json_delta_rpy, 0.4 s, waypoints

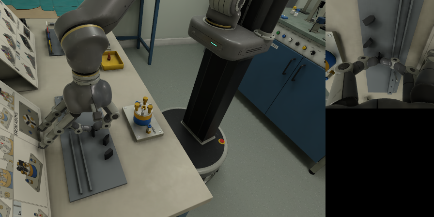R 715 191 878, 0 1 -100, 98 -19 0, 4, tips 0 -16 158, 30 124 157, 0 12 160, -30 124 157. Base. Camera 841 601 1357, -51 -55 -66, -81 56 16

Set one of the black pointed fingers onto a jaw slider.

{"arm": {"position": {"x": -3.5, "y": 0.4, "z": 17.1}, "rotation": {"roll": 0.0, "pitch": 0.0, "yaw": 0.5}, "grip": 0.00, "thumb": {"thumb_x": 0.0, "thumb_y": 2.3, "thumb_z": -1.3}, "index": {"index_x": 0.0, "index_y": -10.2, "index_z": 8.6}, "middle": {"middle_x": 0.0, "middle_y": -6.0, "middle_z": -2.8}, "ring": {"ring_x": 0.0, "ring_y": -12.4, "ring_z": 9.7}}, "base": {"forward": 0.2, "left": 0.1, "turn_left": 0.0}}
